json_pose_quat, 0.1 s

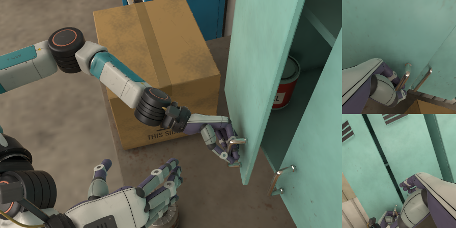R 172 -415 756, 81 44 -39, 55 -81 22, 93, tips 15 -10 122, 21 103 119, 4 105 123, -13 105 119, -28 101 98. L 407 -447 526, -22 -87 -43, -97 25 0, 0, tips 15 -38 123, 21 -52 120, 4 -55 123, -13 -54 120, -28 -58 108. Camera 32 -644 1231, 42 44 -80, 69 -72 -4
{"right": {"position": [0.172, -0.415, 0.756], "rotation": [0.073, -0.778, -0.302, -0.547], "gripper": 0.093, "thumb": [0.015, -0.010, 0.122], "index": [0.021, 0.103, 0.119], "middle": [0.004, 0.105, 0.123], "ring": [-0.013, 0.105, 0.119], "little": [-0.028, 0.101, 0.098]}, "left": {"position": [0.407, -0.447, 0.526], "rotation": [0.420, 0.518, -0.670, 0.327], "gripper": 0.000, "thumb": [0.015, -0.038, 0.123], "index": [0.021, -0.052, 0.120], "middle": [0.004, -0.055, 0.123], "ring": [-0.013, -0.054, 0.120], "little": [-0.028, -0.058, 0.108]}}

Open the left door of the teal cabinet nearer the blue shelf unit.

{"right": {"position": [0.173, -0.415, 0.756]}, "left": {"thumb": [0.016, -0.048, 0.119], "index": [0.021, -0.049, 0.119], "middle": [0.004, -0.053, 0.122], "ring": [-0.012, -0.050, 0.119], "little": [-0.028, -0.053, 0.107]}}
